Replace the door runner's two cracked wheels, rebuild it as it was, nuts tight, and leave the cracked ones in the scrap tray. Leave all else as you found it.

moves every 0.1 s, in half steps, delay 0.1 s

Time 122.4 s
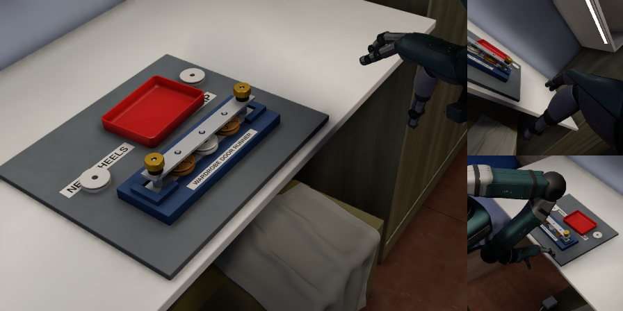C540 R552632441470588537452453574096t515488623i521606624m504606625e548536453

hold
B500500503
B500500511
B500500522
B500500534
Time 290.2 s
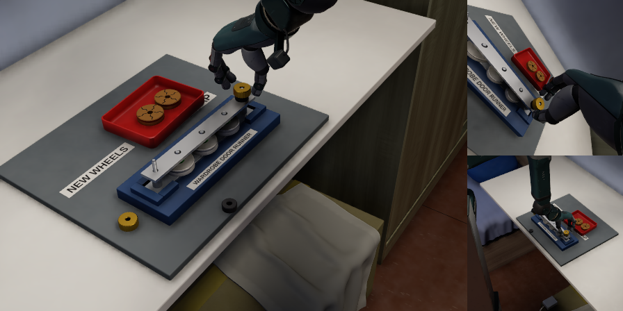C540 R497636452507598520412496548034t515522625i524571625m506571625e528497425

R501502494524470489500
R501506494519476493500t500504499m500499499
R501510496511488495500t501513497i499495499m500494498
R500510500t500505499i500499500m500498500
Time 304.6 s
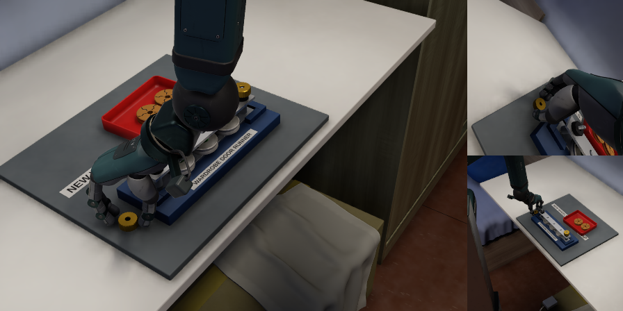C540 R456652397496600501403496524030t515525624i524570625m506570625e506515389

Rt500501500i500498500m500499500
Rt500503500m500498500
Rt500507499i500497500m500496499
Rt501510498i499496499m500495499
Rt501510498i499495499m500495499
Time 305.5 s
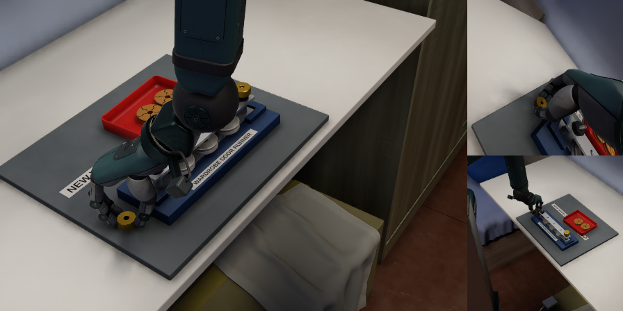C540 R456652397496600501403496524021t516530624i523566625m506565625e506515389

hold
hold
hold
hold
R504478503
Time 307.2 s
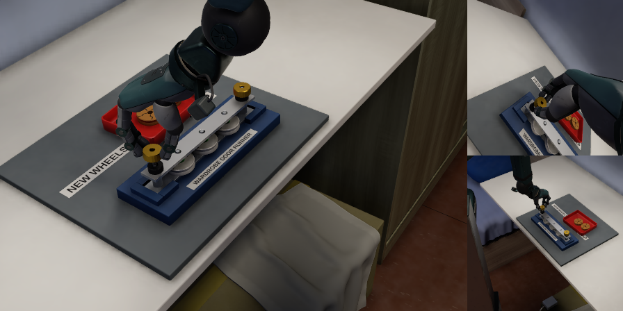C540 R466633411497600502406496535021t515530624i523566625m506566625e511495397

R500504500
R500508500
R500512500
R500512500
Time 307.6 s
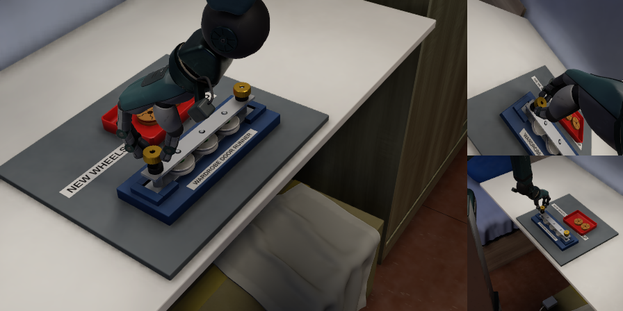C540 R466635411497600502406496535021t515530624i523566625m506566625e511496398

R500510500
R500504500500500500500
hold
hold
Rt500506499i500497500
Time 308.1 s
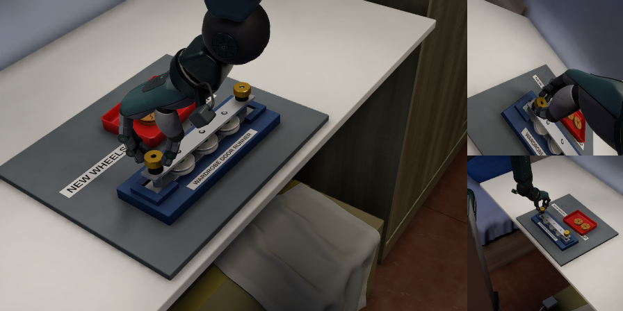C540 R466636411497600502406496535022t515529624i524566625m506566625e511498398

Rt500502500i500499500m500499500
Rt500499500i500501500m500501500
Rt500497500i500503500m500503500
Rt500496500i500505500m500505500
Rm500504500
Rt500497500i500501500
Rt500497500
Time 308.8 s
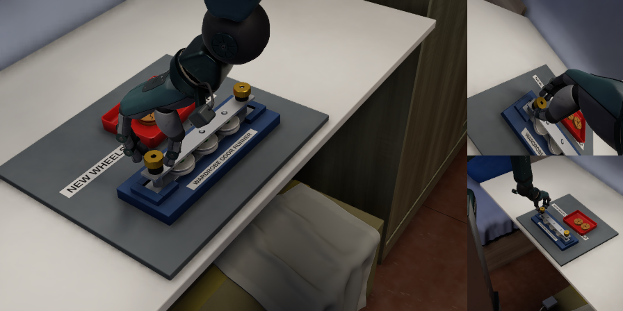C540 R466636411497600502406497535030t515526624i524571625m506570625e511498398

R500498500i501500500m500501500
R500496500i500501500
R498492502t500499500
R498486502
R501482496
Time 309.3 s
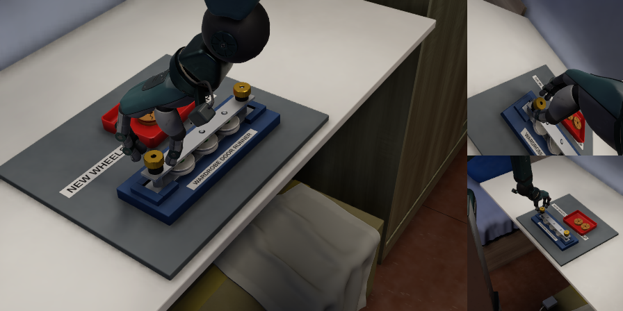C540 R466635411497600502406497535033t515523624i524571625m506571625e511497398

R506486475498496500500
R506492454500492500500
R505496462500492500500
hold
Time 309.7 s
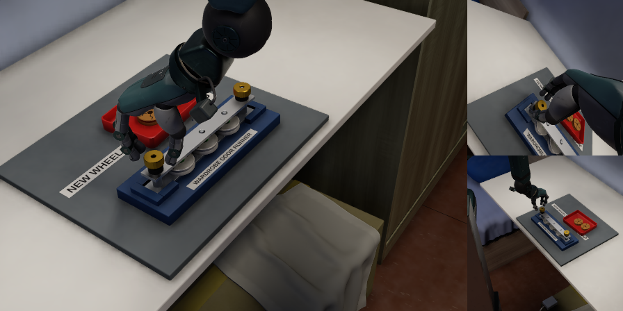C540 R467632405497600501405497532034t515523624i524571625m506571625e511494394

R500500498
hold
R500502500
R499512508500502500500
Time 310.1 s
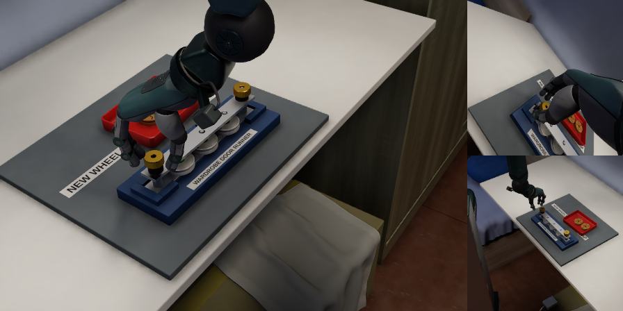C540 R467632404497600501405497531034t515523624i524571625m506571625e511494394

R500520516500504500500
R505516525500506500500
R510506528500506500500
R521504535500510500500
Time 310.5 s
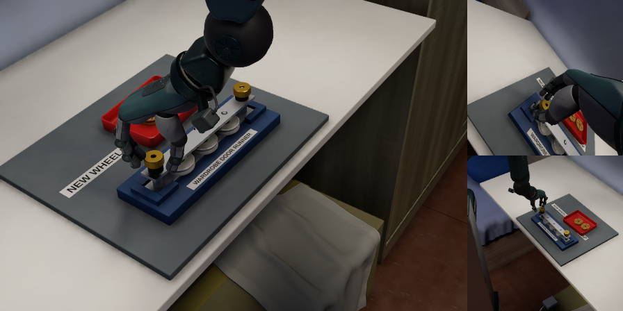C540 R467635407497600501406496533034t515523624i524571625m506572625e510496396

R524502544500512500500
R494492544m500498500
R461484533i500496500m500499500
R460494511500498498500i500498500
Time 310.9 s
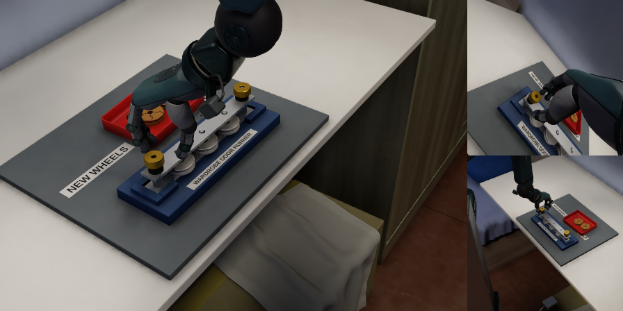C540 R469634415496600501408496539034t515523624i524573625m506571625e512496400

R485512490
R499514476500496500500m500501500
R498506469500494500500
R486502468500492500500
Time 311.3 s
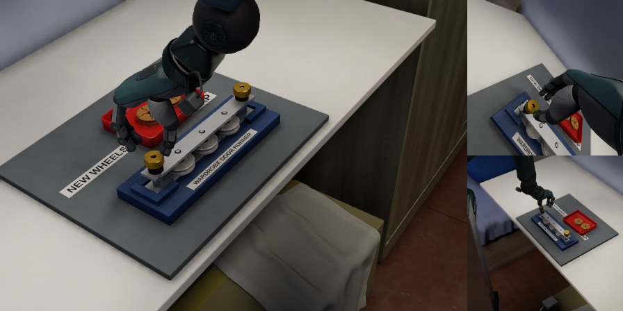C540 R464635414497600501407497537034t512523624i524571625m506571625e511497398

R482502469500492500500t504500500
R505494464500494502500t505502500
R531488464500496502500
R531496480t502502500
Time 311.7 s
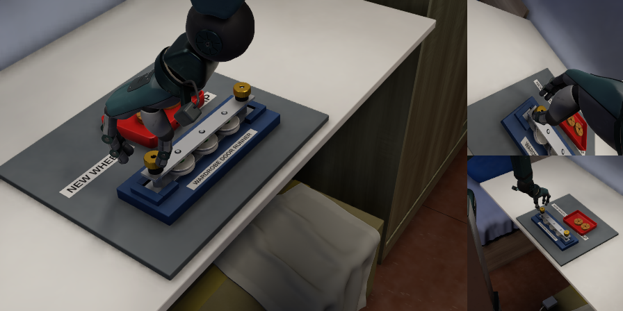C540 R463634408498600501406497533036t515521624i524571625m506572625e510496395

R516510504500502500500t499501500
R505514521500504500500t499500500
R508510527500506500500m500499500
R521504537500510500500
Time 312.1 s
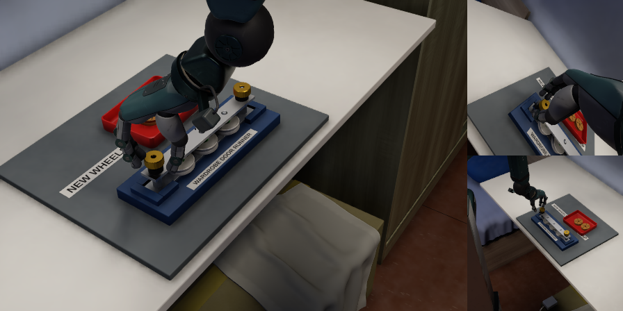C540 R467635407497600501406496533034t516523624i524571625m506572625e510496396

R526502544500512500500m500499501
R494492542
R459484533
R460494513
